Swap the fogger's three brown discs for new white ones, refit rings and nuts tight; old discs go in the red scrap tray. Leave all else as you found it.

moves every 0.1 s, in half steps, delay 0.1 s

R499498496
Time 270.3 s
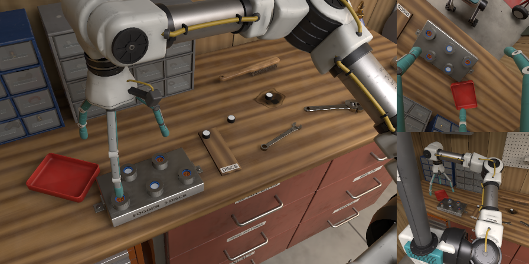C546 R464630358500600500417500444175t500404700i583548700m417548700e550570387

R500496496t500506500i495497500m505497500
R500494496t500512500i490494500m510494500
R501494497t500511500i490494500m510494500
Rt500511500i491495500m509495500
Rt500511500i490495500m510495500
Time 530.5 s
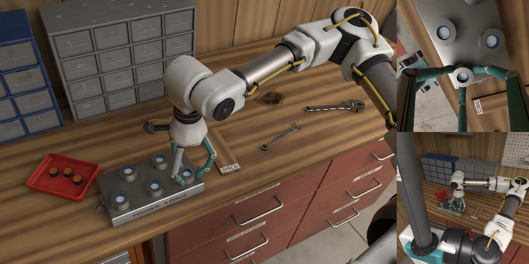C546 R496671374500600500542500591035t500476699i520513699m479511699e580592410

R499496496502498499500t500509498i488493496m512494496
R499496496502486499500t500503499i496497499m504498499
R499498496500446500500t500499500i501500500m499500500
R501498497500404500500t500499500i501500500m499501500
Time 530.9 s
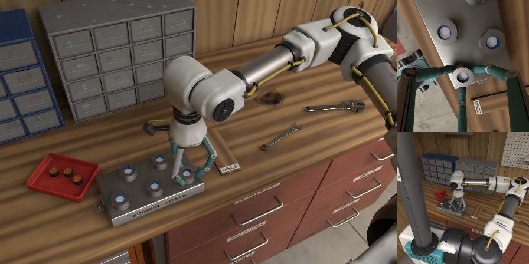C546 R495671374500600500538500593037t500475699i520514700m478512699e579592410

R501498497500372500500t500498500i502500500m499501500e504520505
R499498498500360500500t500498500i502501500m499502500
R499498496500358500500t500498500i502501500
R499498498500358500500t500499500i502501500m499501500e501520504
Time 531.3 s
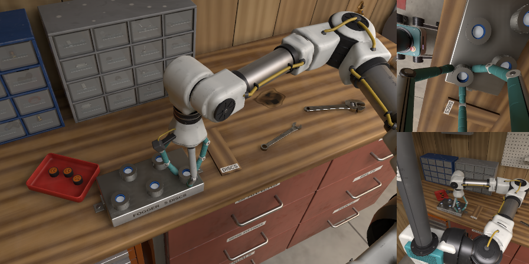C546 R495671374500600500465500594042t500473699i523515700m476513699e580595410

R499498498500358500500t500499500i502500500m499501500
R501498497500356500500
R500498496500356500500e501514502
R499498498500356500500t500499500
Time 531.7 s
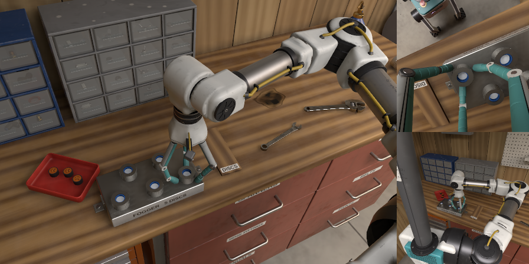C546 R496671374500600500406500534045t500471699i525515700m475514699e580598411

R499498496502356499500
R499498496502358499500
R499498498502358499500e501516502
R499498498500358500500
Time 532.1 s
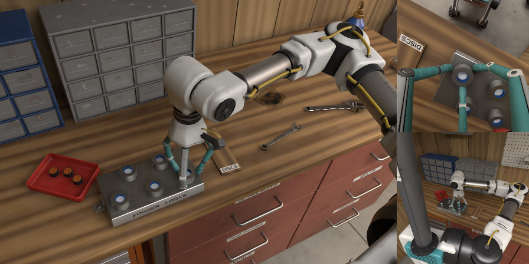C546 R496671374500600500413500451046t500470699i525515700m475514699e579601411

R501498497500356500500
R500500496500356500500e501514502
R499498498502356499500
R499496498502356499500
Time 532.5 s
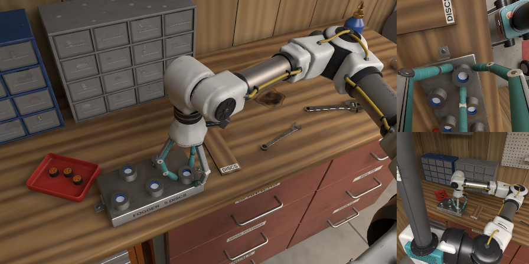C546 R496671374500600500481500402046t500470699i525515700m475514699e579604411

R499496496500358500500
R499498496500358500500e503512501
R499500498500358500500
R499498498500364500500t500502500i497498500m502499500
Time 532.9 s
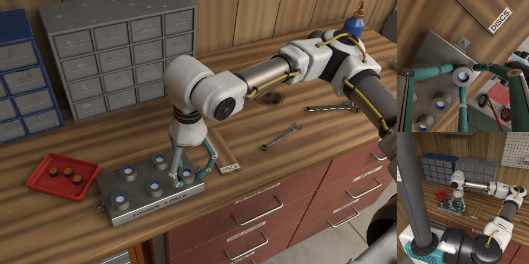C546 R495671374500600500562500422046t500470699i525515700m475514699e579606412

R500498496500398500500t500504500i495497500m504498500
R500498496500438500500i495497500m504498500
R500498496502470499500t500504500i495497500m504498500
Rt500504500i500499499m500501500
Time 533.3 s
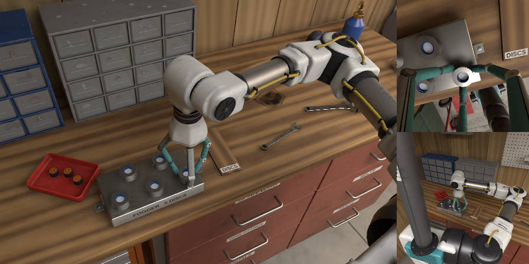C546 R496671374500600500595500468039t500474699i521514700m478513700e579607411

Rt500504499i494495498m506497498
R499500498500510500500t500510497i485489495m515492495
R499498498500550500500t500516495i477485491m523487492e507492502
R499498498500596500500t500514496i480487493m519489494
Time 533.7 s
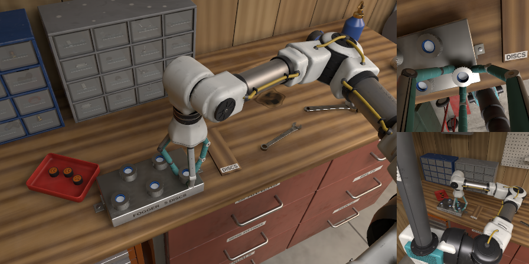C546 R496671374500600500595500467036t500476699i520513700m479512699e578607411

R499498498500630500500t500511497i483490494m515491495
R499498498501642502500
R499498498501646502500e507488502
R499498498500646500500
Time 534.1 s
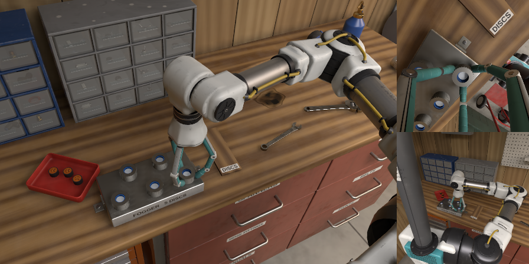C546 R496671374500600500547500412035t500476699i521513699m480512699e579606411

R499498498500648500500
R499498498500646500500
R499498498500646500500e504488500
R499498498500646500500
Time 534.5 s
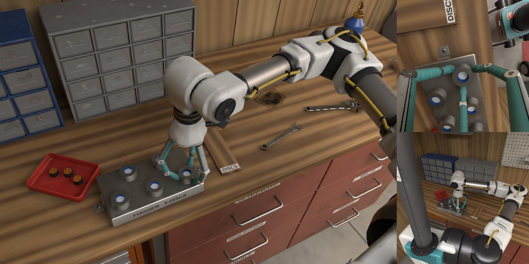C546 R496671374500600500462500408035t500476699i521513699m480512699e579604411

R499498498500646500500
R501498497500646500500e504484499
R501498497500646500500
R501498497500648500500
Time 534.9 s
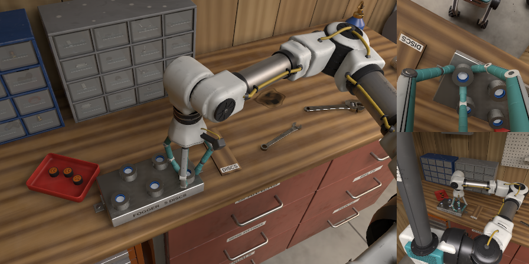C546 R496671374500600500404500471036t500476699i521513699m480512699e579601411

R499498496500648500500i482491494m514490495e504484499
R499498496500646500500
R499498496500646500500
R501498497500646500500
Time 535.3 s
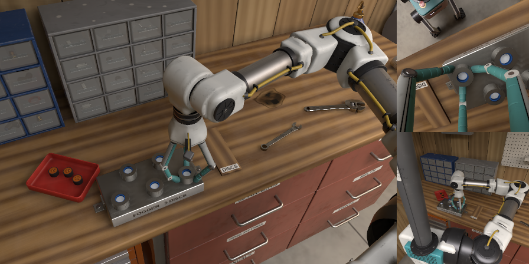C546 R496671374500600500417500556036t500476699i520513699m479512699e579598411

R501498497500646500500e504484499
R500498496500646500500
R499498496500646500500
R499498496500638500500i484490495e503480497
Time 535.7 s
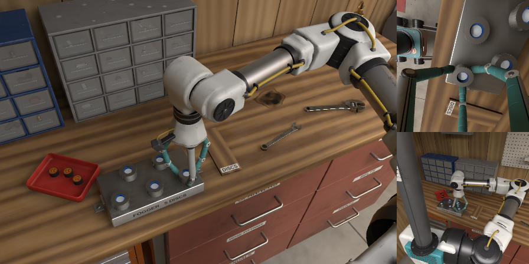C546 R496671374500600500490500599035t500476699i520513699m479512699e580595410

R499498496500598500500
hold
hold
Rt500513496i481488493m518490494
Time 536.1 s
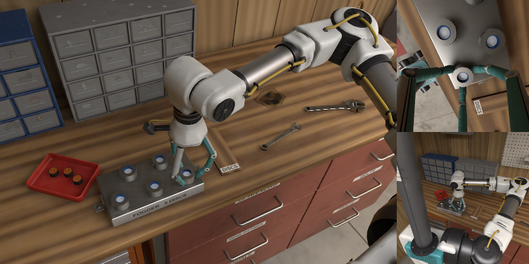C546 R496671374500600500542500591036t500476699i520513699m479512699e580592410

Rt500511497i484490495m515491495
Rt500508498i488492496m511493497
R499498498502498499500t500503499i496497499m504498499
R499498498502488499500t500499500i501500500m499500500
R499498498500448500500t500499500i501501500m499500500
R499498498500404500500t500498500i501501500m499501500
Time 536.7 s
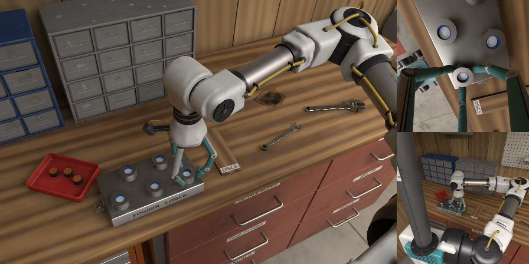C546 R496671374500600500538500592039t500474699i521514700m477512699e580592410

R501498497500372500500t500498500i502501500m499502500
R499498496500360500500t500498500e504518505
R500498496500356500500i503501500m498501500
R499498498500356500500i502500500
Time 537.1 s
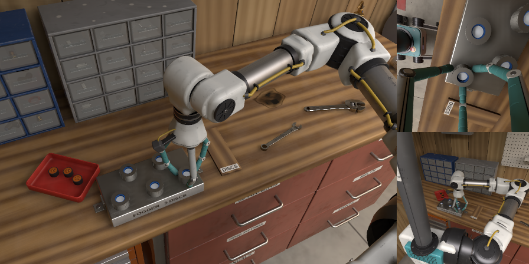C546 R496671374500600500466500594043t500472699i523515700m476514699e580595410

R499498498500356500500t500499501
R499498498500358500500e503514503
R501498497502358499500
R499496498502358499500
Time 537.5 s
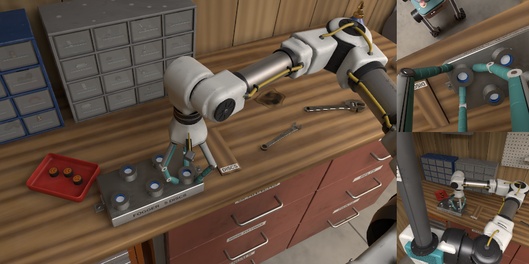C546 R496671374500600500406500535046t500471700i525515700m475514699e580599411

R499498496500356500500
R499498496500356500500
R501500497500356500500e501516502
R501498497502356499500
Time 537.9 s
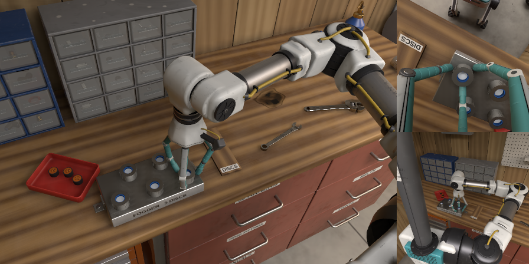C546 R495671374500600500413500451046t500471700i525515700m475514699e579601411

R499498498502356499500
R499498496500356500500e500510500
R499498496500358500500
R499498496500358500500
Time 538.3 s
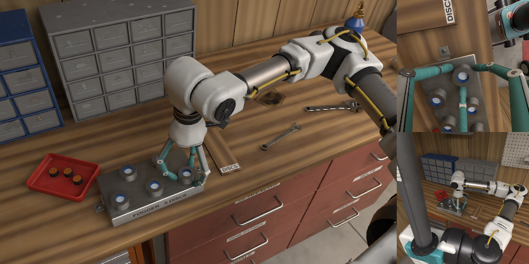C546 R496671374500600500481500402046t500471700i525515700m475514699e579604411

R499498498502358499500
R499498498502356499500
R501498497500356500500e503510501
R500498496500362500500t500503500i498498500m502499500
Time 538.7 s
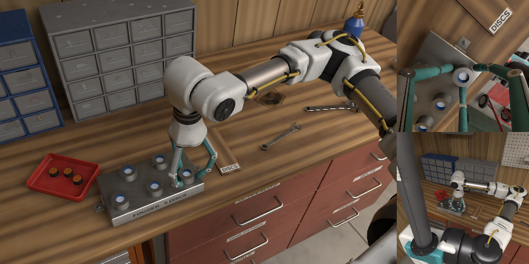C546 R496671375500600500562500422046t500471700i525515700m475514699e579606411

R499498496500398500500t500506500i496497500m504498500
R499498496500438500500t500506500i496497500m504498500
R499498498500472500500t500506500i495497500m504498500
R501498497500488500500t500504499i495497499m504498499
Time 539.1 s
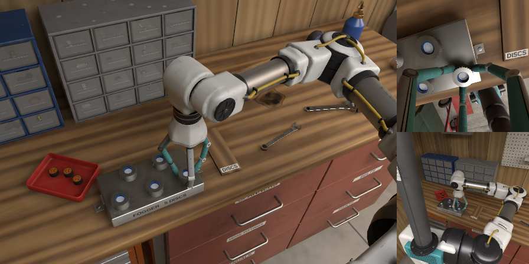C546 R495671374500600500595500468038t500476700i522513700m477513700e579607411

Rt500510497i487492496m513493496
R500500496500510500500t500517494i480487492m522489492
R500498496500552500500t500519493i478486491m524488491
R500498496500596500500t500518494
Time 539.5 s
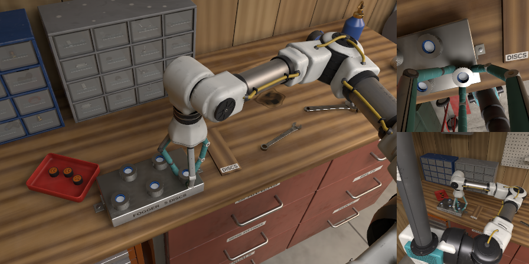C546 R495671374500600500595500467035t500477699i521512699m479512699e579607411

R501498497500628500500i476488491m522488492e504488500
R501498497500640500500i476489491
R501498497500644500500
R500498496500646500500
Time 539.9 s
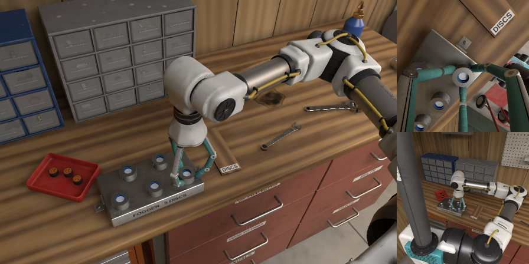C546 R496671375500600500548500412035t500477699i521511699m479512699e579606411

R500498496500646500500e502486499
R499498496500646500500
R499498496500646500500
R499496496500646500500
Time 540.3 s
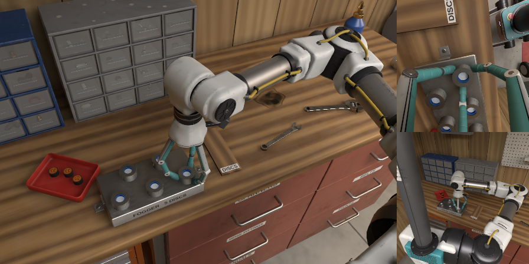C546 R496671375500600500463500407035t500477699i521511699m479512699e579603411

R499498496500646500500e502486499
R499498496500644500500
R499498496500644500500
R499496496500644500500
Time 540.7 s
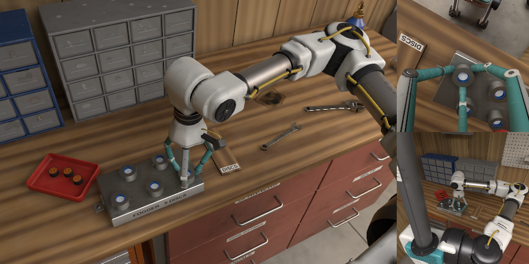C546 R496671374500600500405500469035t500477699i521511699m479512699e579601411

R499498496500646500500e504484499
R499498496500646500500i476490492
R499498498500646500500
R497498499500642500500e504484499
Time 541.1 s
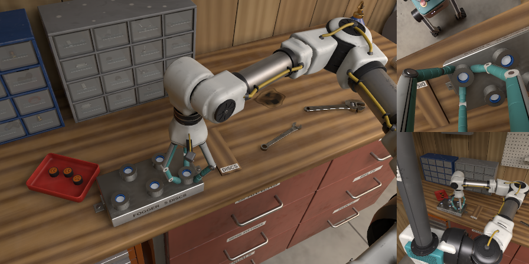C546 R496671374500600500415500553035t500477699i521512699m479512699e579598411

R497498499500622500500
R499496498500600500500
R499496498500584500500
R499496498500576500500
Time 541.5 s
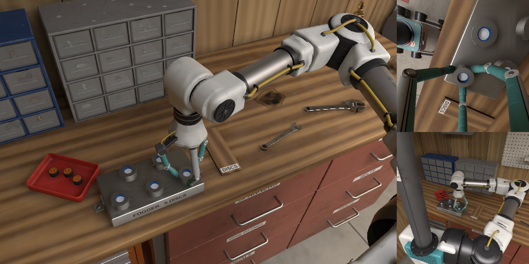C546 R496671374500600500471500596035t500477699i521512699m479512699e580596410

R499496498502576499500
R499498498502576499500
R499498498500576500500t500517495i475491491m521486492e504488499
R499496498500570500500
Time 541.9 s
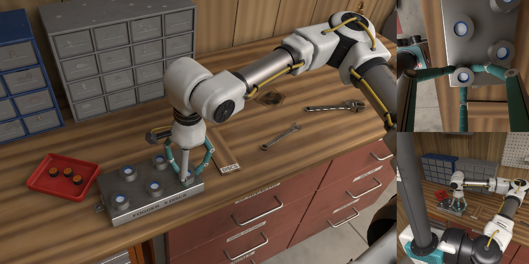C546 R496671374500600500516500599035t500477699i522510699m480514699e579595410

R500496500500550500500i473493491m519484492
hold
Ri471496491m518481492
hold
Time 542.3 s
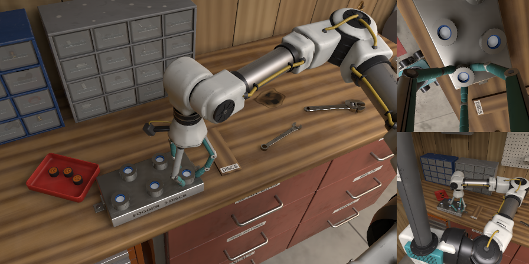C546 R496671374500600500542500591035t500477699i523509699m481515699e580593410

Ri471497491m517481492
Rt500513497i480494494m514486495
Rt500504499i493499499m505495499
Rt500499500i501500500m500501500
Rt500499500i501501500m499501500
